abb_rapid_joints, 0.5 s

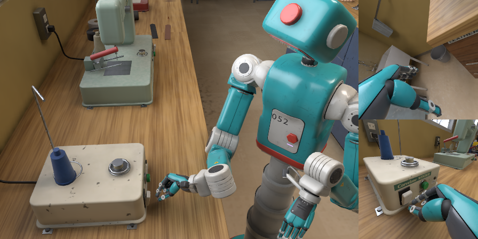R joints 38 -1 -32 85 -49 -111 134, 421 -146 50, 70 -31 -64, -36 -93 5, 0, tips 10 25 82, 11 37 82, 4 29 49, -6 27 44, -14 26 40. L joints 9 19 -13 145 9 -108 24, 283 129 30, 0 0 -100, -100 0 0, 63, tips 10 8 81, 14 -69 82, 3 -70 83, -8 -70 80, -19 -69 68. Torso joints 383. Camera 740 209 650, -59 -53 -61, -67 75 -1
T_ROB_R: MoveAbsJ [38.3,-1.2,-31.8,85.1,-49.2,-111.2,133.9], vmax, fine, tool0;
T_ROB_R: g_MoveTo 0.0;
T_ROB_R: Set_thumb [10.0,24.7,82.1];
T_ROB_R: Set_index [10.7,36.7,82.3];
T_ROB_R: Set_middle [4.2,28.8,49.4];
T_ROB_R: Set_ring [-6.2,26.7,44.0];
T_ROB_R: Set_little [-14.3,26.0,39.8];
T_ROB_L: MoveAbsJ [8.8,19.2,-13.2,144.6,8.9,-108.2,24.4], vmax, fine, tool0;
T_ROB_L: g_MoveTo 63.4;
T_ROB_L: Set_thumb [10.0,7.6,81.3];
T_ROB_L: Set_index [13.9,-69.4,82.1];
T_ROB_L: Set_middle [2.7,-69.7,82.7];
T_ROB_L: Set_ring [-8.3,-70.3,80.2];
T_ROB_L: Set_little [-18.6,-68.6,67.6];
Set_torso [382.8];

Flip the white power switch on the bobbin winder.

T_ROB_R: MoveAbsJ [39.7,-0.2,-30.0,82.8,-47.8,-108.8,133.7], vmax, fine, tool0;
T_ROB_R: Set_thumb [10.1,24.7,82.1];
T_ROB_R: Set_index [10.8,37.2,83.2];
T_ROB_R: Set_middle [4.3,28.7,49.5];
T_ROB_R: Set_ring [-6.2,26.7,44.1];
T_ROB_R: Set_little [-14.2,26.0,40.0];
T_ROB_L: MoveAbsJ [8.9,19.2,-13.2,144.5,8.9,-108.1,24.4], vmax, fine, tool0;
